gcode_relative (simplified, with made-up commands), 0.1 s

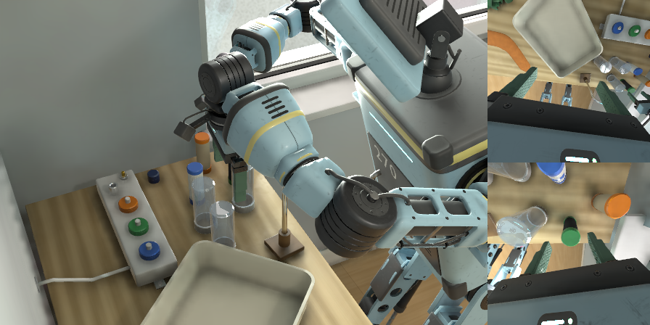R 324 -442 160, 0 0 -100, 31 -95 0, 67. L 468 0 426, 0 0 -100, 0 -100 0, 110. Base. Camera 729 874 1201, -24 -73 -63, -95 32 -1

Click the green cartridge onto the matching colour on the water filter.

T1 G91 G1 X-2.2 Y-1.7 Z-9.9
